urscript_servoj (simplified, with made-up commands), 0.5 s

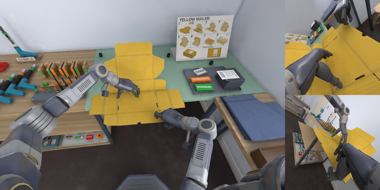R joints 85 -15 -56 99 52 -84 -87, 423 -111 770, 29 37 -88, 53 71 47, 28, tips 16 17 106, 16 77 107, 6 43 74, -10 40 66, -22 39 60. L joints 24 61 -73 55 90 -64 -70, 581 63 799, 10 -2 -99, -5 100 -2, 96, tips 15 12 123, 21 -103 125, 4 -106 125, -13 -107 122, -28 -102 103. Torso joints 544. Base. Camera 109 -3 1399, 62 -3 -78, -4 -100 0
right: servoj([1.4819, -0.2610, -0.9777, 1.7301, 0.9159, -1.4592, -1.5127])
right: rq_move(181)
right: set_thumb([0.016, 0.017, 0.106])
right: set_index([0.016, 0.077, 0.107])
right: set_middle([0.006, 0.043, 0.074])
right: set_ring([-0.010, 0.040, 0.066])
right: set_little([-0.022, 0.039, 0.060])
left: servoj([0.4257, 1.0666, -1.2784, 0.9685, 1.5714, -1.1160, -1.2184])
left: rq_move(0)
left: set_thumb([0.015, 0.012, 0.123])
left: set_index([0.021, -0.103, 0.125])
left: set_middle([0.004, -0.106, 0.125])
left: set_ring([-0.013, -0.107, 0.122])
left: set_little([-0.028, -0.102, 0.103])
set_torso([0.544])
set_base([0.000, 0.000, 0.0000])

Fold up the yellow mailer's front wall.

right: servoj([1.4766, -0.2545, -0.9834, 1.6773, 0.9250, -1.4196, -1.5458])
right: set_thumb([0.016, 0.016, 0.107])
right: set_index([0.016, 0.078, 0.108])
right: set_middle([0.006, 0.043, 0.075])
right: set_ring([-0.010, 0.041, 0.066])
right: set_little([-0.021, 0.039, 0.059])
left: servoj([0.4120, 1.0551, -1.2761, 0.9429, 1.5664, -1.1057, -1.2362])
left: set_index([0.021, -0.105, 0.124])
left: set_middle([0.004, -0.106, 0.126])
left: set_ring([-0.013, -0.106, 0.122])
left: set_little([-0.028, -0.104, 0.102])
